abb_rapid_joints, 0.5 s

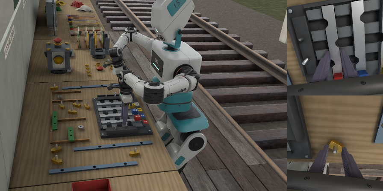R joints 99 71 -106 133 -77 88 -110, 255 -264 34, -29 5 -96, -18 -98 0, 38. L joints 98 40 -100 125 91 -82 83, 349 131 37, 0 0 -100, -3 -100 0, 28. Torso joints 283. Base. Camera 729 1620 953, -27 -85 -44, -96 27 7
T_ROB_R: MoveAbsJ [99.3,71.3,-105.9,132.5,-76.5,88.4,-110.0], vmax, fine, tool0;
T_ROB_R: g_MoveTo 37.7;
T_ROB_L: MoveAbsJ [97.7,39.6,-100.5,124.7,91.5,-82.3,82.8], vmax, fine, tool0;
T_ROB_L: g_MoveTo 27.7;
Set_torso [282.5];
Set_base [0.0,0.0,0.0];

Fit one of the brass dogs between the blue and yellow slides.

T_ROB_R: MoveAbsJ [99.2,71.4,-105.9,132.6,-76.6,88.2,-109.6], vmax, fine, tool0;
T_ROB_R: g_MoveTo 0.0;
T_ROB_L: MoveAbsJ [97.6,39.6,-100.4,124.6,91.4,-82.3,82.7], vmax, fine, tool0;
T_ROB_L: g_MoveTo 37.7;
Set_base [-0.1,0.0,0.0];
